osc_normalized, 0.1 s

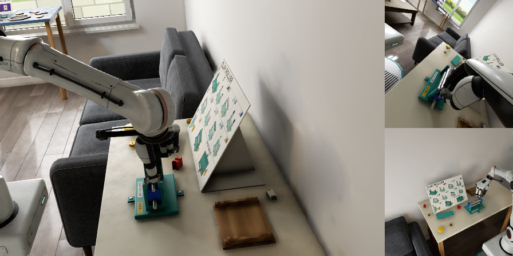R 550 -81 130, 0 6 -100, 1 100 6, 15, tips 21 49 176, 33 85 177, 8 85 177, -14 61 80, -31 60 72. Base. Camera 596 -1030 730, 6 89 -45, 99 -11 -8

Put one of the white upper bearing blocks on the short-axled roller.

[-0.004, 0.009, -0.006, 0.000, 0.000, 0.000, 1.00, 0.000, 0.000, 0.000, 0.000, 0.000, 0.000, 0.000, 0.000, 0.000, 0.000, 0.000, 0.000, 0.000, 0.000, 0.000, 0.000, 0.000, 0.000]
